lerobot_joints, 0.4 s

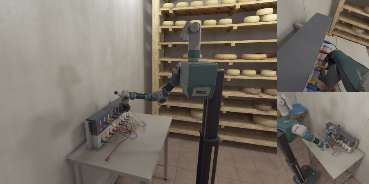R joints 24 31 -20 87 6 -101 132, 562 -356 155, 41 6 -91, -39 -89 -23, 1, tips 17 34 106, 19 57 108, 6 44 66, -10 42 58, -22 41 53. Torso joints 866. Base. Camera 411 1027 733, -1 -96 -27, -100 1 -2
{"j1.pos": 24.3, "j2.pos": 31.5, "j3.pos": -19.5, "j4.pos": 87.3, "j5.pos": 5.9, "j6.pos": -101.4, "j7.pos": 131.8, "grip.pos": 1, "thumb_x.pos": 17.1, "thumb_y.pos": 34.5, "thumb_z.pos": 105.8, "index_x.pos": 19.2, "index_y.pos": 56.6, "index_z.pos": 108.0, "middle_x.pos": 6.2, "middle_y.pos": 44.4, "middle_z.pos": 65.9, "ring_x.pos": -10.3, "ring_y.pos": 41.8, "ring_z.pos": 58.2, "little_x.pos": -21.8, "little_y.pos": 41.1, "little_z.pos": 52.6, "t1.pos": 866.3, "forward.pos": 0.0, "left.pos": 0.0, "turn_left.pos": 0.0}

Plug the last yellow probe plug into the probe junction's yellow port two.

{"j1.pos": 25.5, "j2.pos": 31.8, "j3.pos": -20.5, "j4.pos": 85.9, "j5.pos": 6.6, "j6.pos": -100.9, "j7.pos": 132.1, "grip.pos": 0, "thumb_x.pos": 19.5, "thumb_y.pos": 54.7, "thumb_z.pos": 93.8, "index_x.pos": 22.6, "index_y.pos": 37.6, "index_z.pos": 95.0, "middle_x.pos": 6.2, "middle_y.pos": 44.5, "middle_z.pos": 62.8, "ring_x.pos": -10.4, "ring_y.pos": 42.4, "ring_z.pos": 56.7, "little_x.pos": -21.9, "little_y.pos": 42.1, "little_z.pos": 51.4, "t1.pos": 866.6, "forward.pos": 0.1, "left.pos": -0.1, "turn_left.pos": 0.0}
